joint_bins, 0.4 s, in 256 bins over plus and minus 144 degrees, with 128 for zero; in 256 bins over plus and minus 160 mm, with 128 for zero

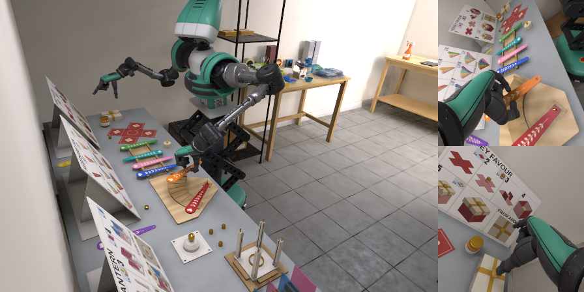R joints 15 47 -5 131 26 -73 32, 513 -269 161, 30 -3 -95, 95 0 30, 72, tips 15 -12 123, 15 106 124, 6 44 75, -10 40 67, -21 39 59. L joints 52 110 -71 101 142 -54 -98, 341 489 86, 9 6 -99, -43 90 2, 13, tips 18 -27 107, 18 -64 108, 6 -45 62, -10 -43 56, -22 -42 51. Torso joints 231. Base. Camera 717 1381 747, -43 -76 -49, -88 47 6

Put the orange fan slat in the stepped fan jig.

128 128 128 128 128 128 128 190 128 128 128 128 128 128 128 128 128 128 128 128 128 128 128 128 124 122 116 135 126 124 0 127 127 127 128 128 128 128 128 128 128 128 128 128 128 128 128 128 128 128
